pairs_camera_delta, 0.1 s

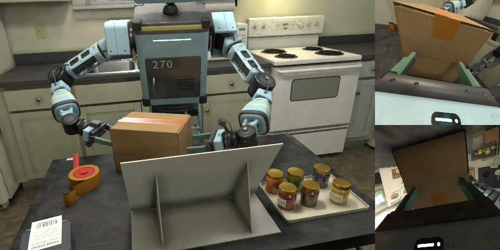R -297 52 1198, 95 26 -14, 24 -38 89, 100. L 23 72 1121, -94 12 31, 25 -38 89, 100. Base. Camera 1362, -3 -92 -39

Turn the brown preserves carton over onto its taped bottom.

R: position x=+15 y=+2 z=-6 rotation rx=+0.0 ry=-0.4 rz=-0.2 | L: position x=-8 y=-1 z=+4 rotation rx=+0.0 ry=-0.8 rz=-0.3 | base forward=+0 left=+0 turn_left=+0.0
